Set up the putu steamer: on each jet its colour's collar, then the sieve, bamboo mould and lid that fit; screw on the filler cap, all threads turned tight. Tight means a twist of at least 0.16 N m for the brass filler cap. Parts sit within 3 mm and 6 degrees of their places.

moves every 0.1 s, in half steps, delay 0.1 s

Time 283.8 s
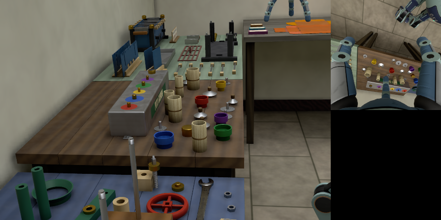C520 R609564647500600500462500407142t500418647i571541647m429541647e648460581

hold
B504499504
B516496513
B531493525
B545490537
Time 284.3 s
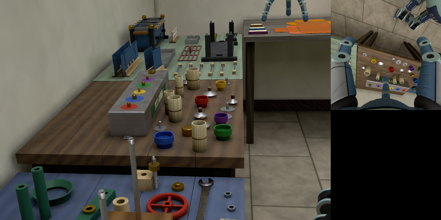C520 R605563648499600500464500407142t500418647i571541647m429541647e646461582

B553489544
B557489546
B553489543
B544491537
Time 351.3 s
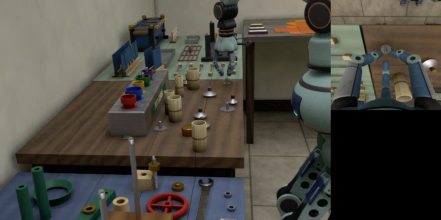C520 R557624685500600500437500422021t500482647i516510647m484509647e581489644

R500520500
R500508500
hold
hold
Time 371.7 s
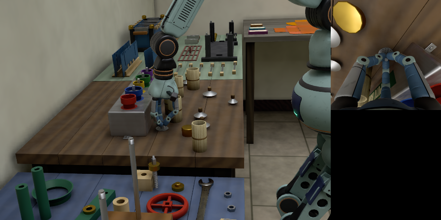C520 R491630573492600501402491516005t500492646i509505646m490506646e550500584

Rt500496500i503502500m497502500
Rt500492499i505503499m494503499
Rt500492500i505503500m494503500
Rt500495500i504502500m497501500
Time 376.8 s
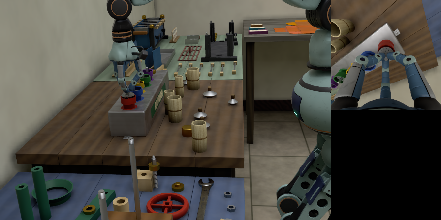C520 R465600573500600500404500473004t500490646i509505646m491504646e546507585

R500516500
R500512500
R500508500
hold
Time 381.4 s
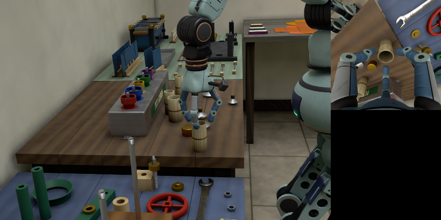C520 R518615532501600500404500473053t500466647i529517646m470517646e566488565

hold
hold
R500500500
hold
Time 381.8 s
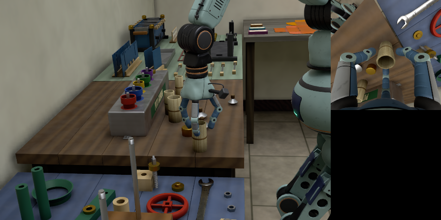C520 R518619532500600500404500473053t500466647i529517646m470517646e564490564

Rt500506500i495497500m505497500
Rt500512500i490494500m510494500
Rt500512500i490494500m510494500
Rt500502500i498499500m502499500
Rt500504497i493496497m506496497
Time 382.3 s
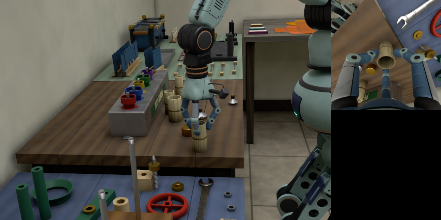C520 R518618532500600500404500473038t500474647i524514647m476514647e564490564

Rt500510495i487492493m513492493
R500498500t500514494i483490491m517490492
R497490503
R490478509
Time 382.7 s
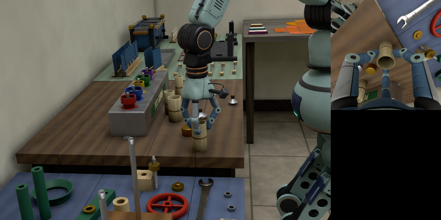C520 R518618532500600500404500473036t500475646i522513646m477513646e564490564

R472462523
R456452535i484492493
R443446545
R436444551
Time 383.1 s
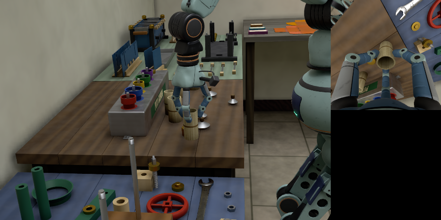C520 R511609538500600500404500473036t500475646i522513646m477513646e565487568

R433444553
R430444554
R429446556
R429448556
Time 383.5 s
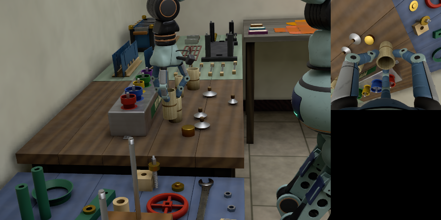C520 R496597549501600499404500473036t500475646i522513646m477513646e564486575

R429450556
R427452555
R427452557
R427456557
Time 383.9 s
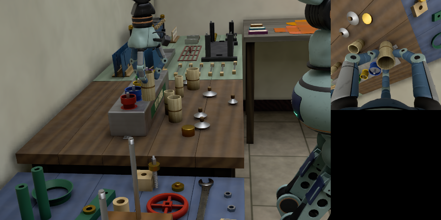C520 R480586561501600499404500473036t500475646i522513646m477513646e559490581

R433466553
R446480544
R464494528
R480504515
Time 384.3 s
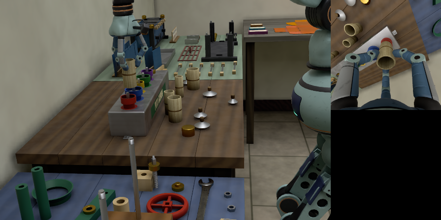C520 R467580572501600500404501473036t500475646i522513646m477513646e551498585

R491508505
R497504501
hold
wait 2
R500514500
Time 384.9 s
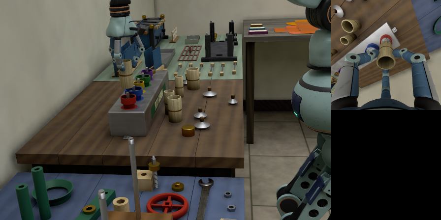C520 R465581573500600500404500473036t500475646i522513646m477513646e549501585

R500526500
R501534498
R501534498
R500530500
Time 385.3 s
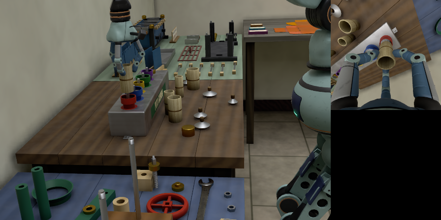C520 R465585573500600500404500473036t500475646i522513646m477513646e549502585

R500522500
R500518500
R500514500
R500508500
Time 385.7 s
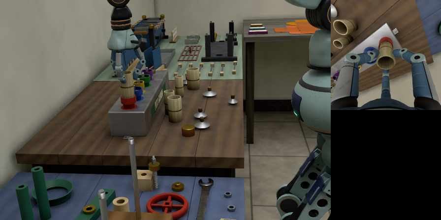C520 R465591573500600500404500473036t500475646i522513646m477513646e548504585

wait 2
Rt500506498i492495497m508495497
Rt500499500i499500500m501500500
Rt500498500i502501500m498501500
Rt500496500i503502500m496502500
Ri503502500
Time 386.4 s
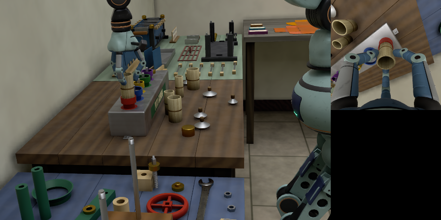C520 R465592573500600500404500473039t500473646i524514646m476514646e548504585

hold
Rt500498500i502501500
Rt500498500
R500494500t500498500i501501500
R500484500m499501500
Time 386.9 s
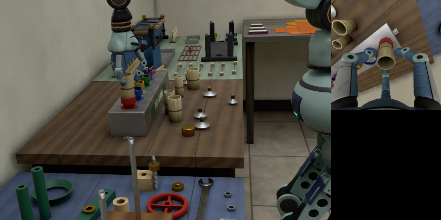C520 R465592573500600500404500473046t500469646i527515646m473515646e548504585

R503462503500504500500m499501501
R506438507500510500500
R521440522500516500500i501500500
R545466546500520500500
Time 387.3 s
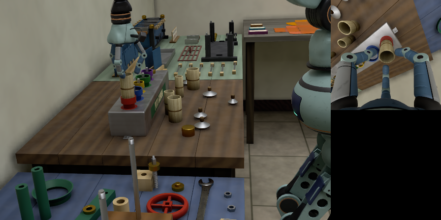C520 R466584574500600500403500476049t500468646i527516646m472516647e550501586

R559498563500520500500
R564526568500520500500
R561548564500522500500
R559558563501522498500
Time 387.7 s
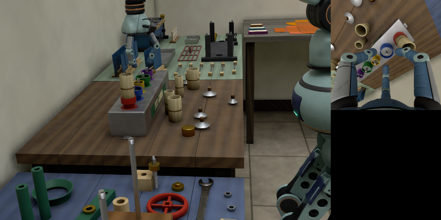C520 R477582586499600500400499491049t500468646i528516646m472516647e559489592

R559562563501522498500
R557560560500520500500
R551558553500518500500
R543552545500516500500
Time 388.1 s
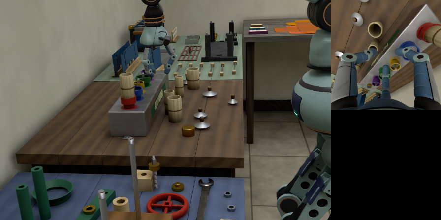C520 R490596599500600499400500507049t500468646i528516646m472516647e563485598

R531542533501512498500
R520530520
R508516508
R503508503
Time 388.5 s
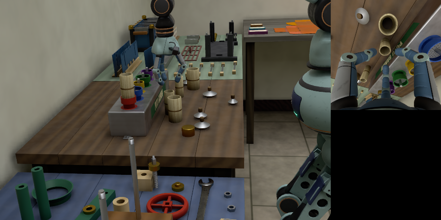C520 R497605607500600500401500516049t500468646i528516646m472516647e563485601

hold
hold
hold
R499514497
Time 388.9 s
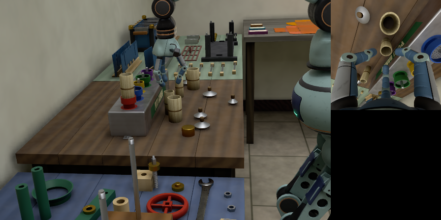C520 R497606607500600500401500516049t500468646i528516646m472516647e562486601

R500530500
R500548500
R500554500
R500546500
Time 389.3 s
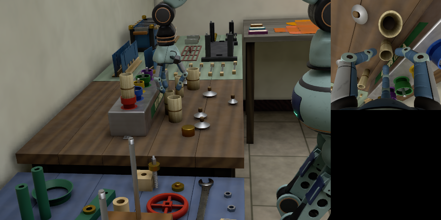C520 R497613607500600500401501516049t500468646i528516646m472516647e559489602

R500526500
R500512500
hold
hold
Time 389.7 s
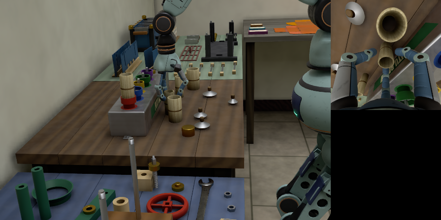C520 R497619607500600500401500516049t500468646i528516646m472516647e556492602

hold
Rt500511501i490495501m511494500
hold
Rt500512500i490494500m511494499
Rt500503498i496497498m505497498
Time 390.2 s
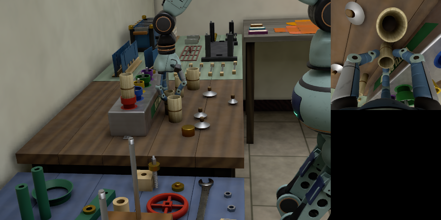C520 R497619607500600500401500516033t500476647i522513648m479512647e556492602

Rt500507496i490494495m511493495
Rt500512494i483490491m517490491
R500494500t500515493i482490490m518489490
R500482500t500514494i482491491
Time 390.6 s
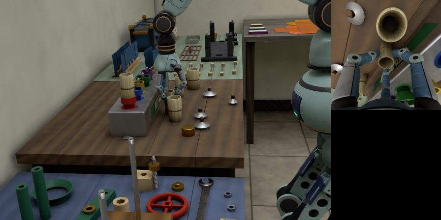C520 R497619607500600500401500516031t500477646i521511646m480512647e556492602

R500460500500498500500
R499438502500492500500
R495418511500488500500
R487410525500484500500
